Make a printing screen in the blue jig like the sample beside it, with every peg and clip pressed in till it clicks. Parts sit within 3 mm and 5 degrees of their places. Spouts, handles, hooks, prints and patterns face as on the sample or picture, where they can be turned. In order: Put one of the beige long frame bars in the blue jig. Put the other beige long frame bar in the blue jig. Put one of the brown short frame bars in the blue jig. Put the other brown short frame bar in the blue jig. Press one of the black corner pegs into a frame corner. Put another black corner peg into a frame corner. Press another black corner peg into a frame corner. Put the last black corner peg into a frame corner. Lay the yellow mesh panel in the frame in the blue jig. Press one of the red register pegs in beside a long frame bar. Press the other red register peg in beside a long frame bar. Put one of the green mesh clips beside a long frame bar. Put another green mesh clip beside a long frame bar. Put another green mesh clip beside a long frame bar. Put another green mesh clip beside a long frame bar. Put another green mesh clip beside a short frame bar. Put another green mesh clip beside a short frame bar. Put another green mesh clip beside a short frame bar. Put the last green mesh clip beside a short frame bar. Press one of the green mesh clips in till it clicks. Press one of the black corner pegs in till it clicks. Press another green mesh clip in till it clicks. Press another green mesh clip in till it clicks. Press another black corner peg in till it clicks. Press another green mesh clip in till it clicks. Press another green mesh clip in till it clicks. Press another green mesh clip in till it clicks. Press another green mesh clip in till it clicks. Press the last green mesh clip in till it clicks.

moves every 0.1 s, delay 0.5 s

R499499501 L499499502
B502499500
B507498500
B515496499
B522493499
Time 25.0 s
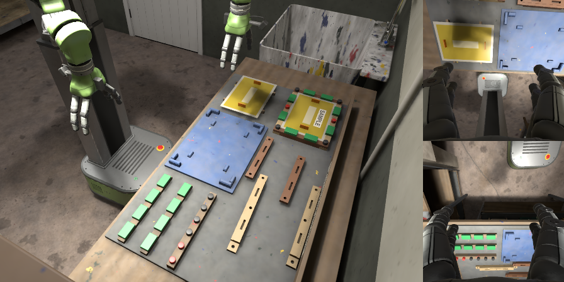C546 R417646422500600500543500590126t518426647i518574647m482574647r482426647e381611484 L522633481500600500457500410126t518574647i518426647m482426647r482574647e468586534

R503501499 B529491499
B535489499
B541487498
B545486498
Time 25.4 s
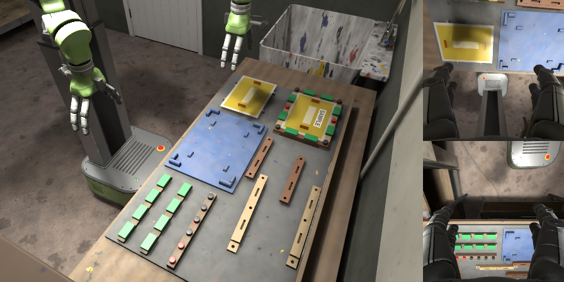C546 R418646421500600500543500590126t518426647i518574647m482574647r482426647e382611484 L523633480500600500457500410126t518574647i518426647m482426647r482574647e469586533

B549485498
L499499501 B552484498
B554484498
B555484498
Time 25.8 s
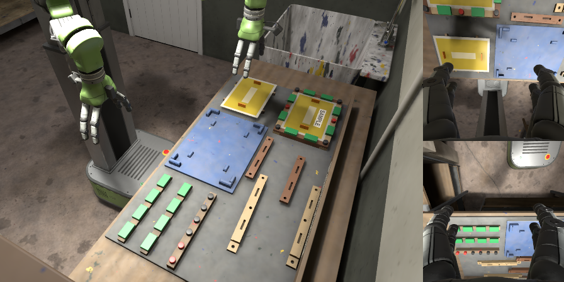C546 R429646411500600500543500590126t518426647i518574647m482574647r482426647e391611475 L533633470500600500457500410126t518574647i518426647m482426647r482574647e478586525

B554483498
R499499502 B553483497
B551484497
B548486498
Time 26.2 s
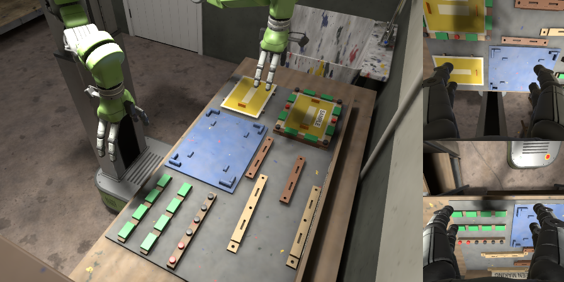C546 R442646398500600500544500590126t518426647i518574647m482574647r482426647e407611460 L547633456500600500457500410126t518574647i518426647m482426647r482574647e494586509

B544487499
B539488499
B534489498
B527492499
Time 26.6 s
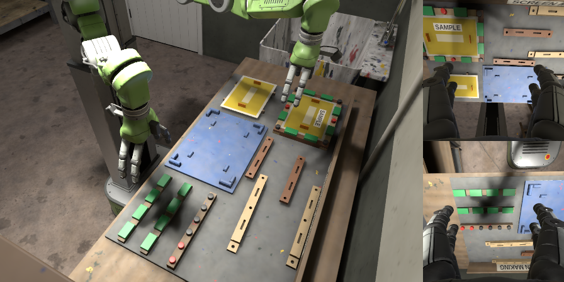C546 R461646379500600500544500590126t518426647i518574647m482574647r482426647e424611444 L567633436500600500456500410126t518574647i518426647m482426647r482574647e512586492

B520494499
B512496499
B505498500
hold
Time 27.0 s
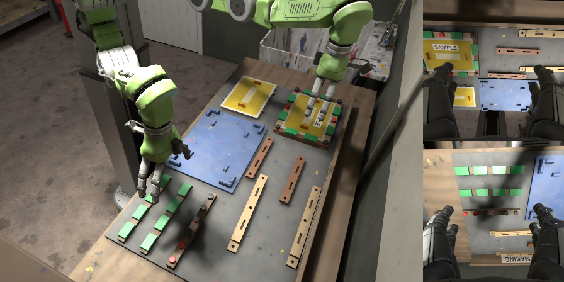C546 R475646365500600501545500589126t518426647i518574647m482574647r482426647e438611430 L581633422500600500455500410126t518574647i518426647m482426647r482574647e526586478

hold
hold
hold
hold
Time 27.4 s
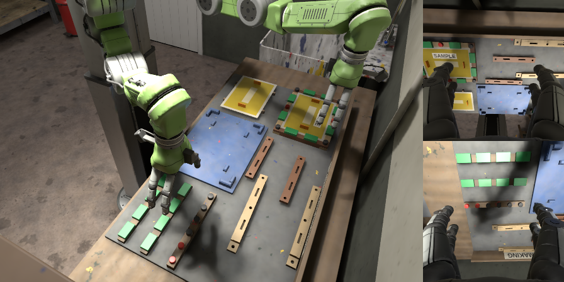C546 R480647360500600501545500589126t518426647i518574647m482574647r482426647e445611424 L586633416499600500455500411126t518574647i518426647m482426647r482574647e533586471

R500502500 L500502500
R499507502e500508500 L499507502e500508500
R499514502e500516500 L498514503e500516500
R499521502e501522499 L499521503e501521500
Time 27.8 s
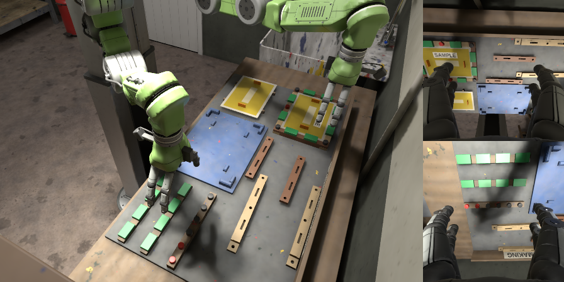C546 R479646360500600500545500589126t518426647i518574647m482574647r482426647e445611423 L585633417500600500455500411126t518574647i518426647m482426647r482574647e533586471

R500524501e501525499 L500524501e501523499
R500523501e501524499 L500524501e501523499
R500517501e501518499 L499517501e501519499
R499508502e501510499 L499508502e501512499
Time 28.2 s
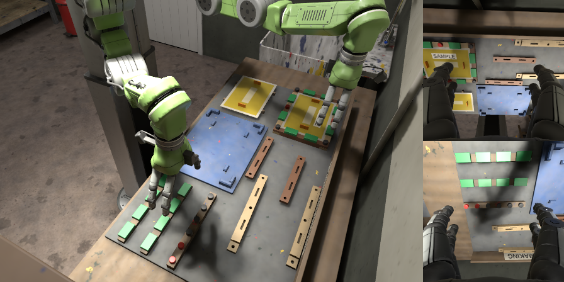C546 R480648360500600500545500589126t518426647i518574647m482574647r482426647e445612423 L586635416500600500455500411126t518574647i518426647m482426647r482574647e533588471

R499501502 Le501504499
hold
hold
hold
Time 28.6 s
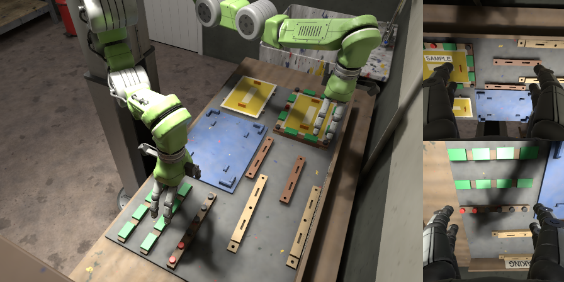C546 R480659360500600500545500589126t518426647i518574647m482574647r482426647e445622423 L586646416500600500455500411126t518574647i518426647m482426647r482574647e533597471

R506503502500494500500t500501500i500499500m500499500r500501500 L500500505500497500500t500499500i500501500m500501500r500499500
R514506504500486500500t500507500i500494500m500494500r500506500 L500501511500492500500t500493500i500507500m500507500r500493500
R526511508500475500500t500512500i500488500m500488500r500512500 L500502520500485500500t500488500i500512500m500512500r500488500
R537516511499465500500t500511500i500489500m500489500r500511500 L501503528500479500500t500489500i500511500m500511500r500489500
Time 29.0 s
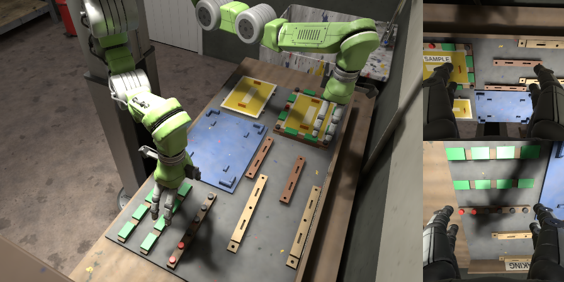C546 R480660360500600500545500589126t518426647i518574647m482574647r482426647e445625423 L586647417500600500455500411126t518574647i518426647m482426647r482574647e533600471

R544519512499459499500t500509499i500490499m500490499r500511499 L502504536500473500500t500491500i500511500m500511500r500489500
R546520512500457499500t500506500i500489500m500489500r500511500 L502505540500469500500t500494500i500511500m500511500r500489500
R547520513500456499500t500505500i500489500m500489500r500511500 L502506541500468500500t500495500i500511500m500511500r500489500
R547520513500455499500t500505500i500488500m500488500r500512500 L501506541501468500500t500495500i500511500m500511500r500489500
